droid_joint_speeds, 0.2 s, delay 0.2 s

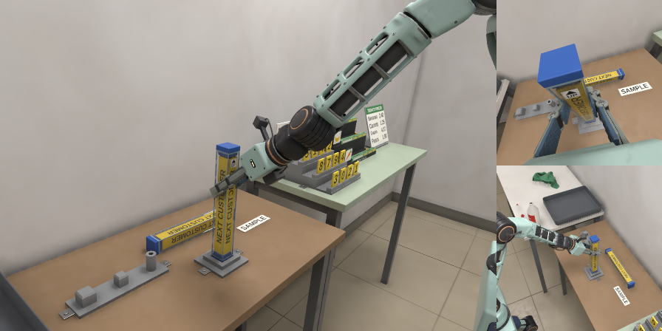R joints -13 24 4 119 61 -19 134, 639 106 207, 75 -5 -66, -7 -100 0, 37. Torso joints 301. Base. Camera 153 728 535, 53 -78 -32, -81 -58 7

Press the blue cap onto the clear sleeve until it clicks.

[-0.08, 0.01, -0.07, -0.04, 0.21, 0.02, -0.20, 0.80, 0.000, 0.000, 0.000, 0.00]
